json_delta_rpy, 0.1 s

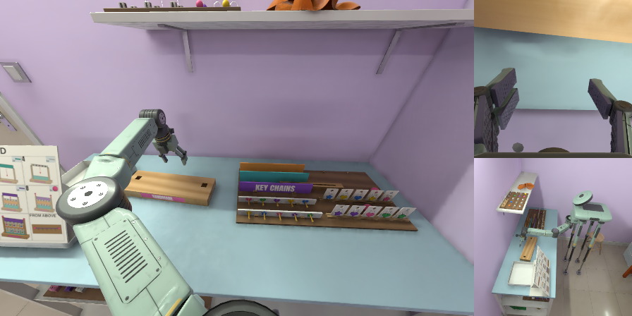R 848 338 92, 25 -2 -97, 0 100 -2, 85. Base. Head 3 36. Camera 244 5 555, 81 4 -59, 5 -100 0

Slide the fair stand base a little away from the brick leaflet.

{"arm": {"position": {"x": 0.9, "y": 1.4, "z": -0.3}}}
